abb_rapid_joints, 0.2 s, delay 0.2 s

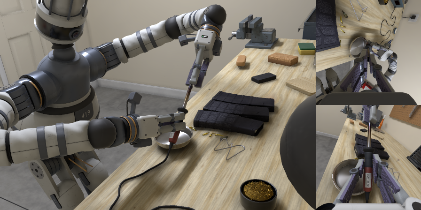R joints 120 58 77 107 -24 -26 93, 478 -65 80, 30 91 -28, 92 -20 35, 20. L joints 129 39 89 77 -38 -69 51, 484 53 154, 4 -79 -61, 20 -59 78, 4. Torso joints 402. Camera 853 -731 499, -48 76 -43, 86 50 -9
T_ROB_R: MoveAbsJ [119.9,58.3,77.1,106.8,-23.8,-26.4,93.4], vmax, fine, tool0;
T_ROB_R: g_MoveTo 20.3;
T_ROB_L: MoveAbsJ [128.7,38.8,89.0,77.5,-38.0,-68.8,50.8], vmax, fine, tool0;
T_ROB_L: g_MoveTo 3.6;
Set_torso [402.0];

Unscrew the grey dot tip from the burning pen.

T_ROB_R: MoveAbsJ [120.2,60.2,76.2,111.4,-26.1,-19.6,92.3], vmax, fine, tool0;
T_ROB_R: g_MoveTo 0.0;
T_ROB_L: MoveAbsJ [135.1,39.4,78.4,79.1,-30.3,-65.2,97.6], vmax, fine, tool0;
T_ROB_L: g_MoveTo 0.0;
Set_torso [401.1];
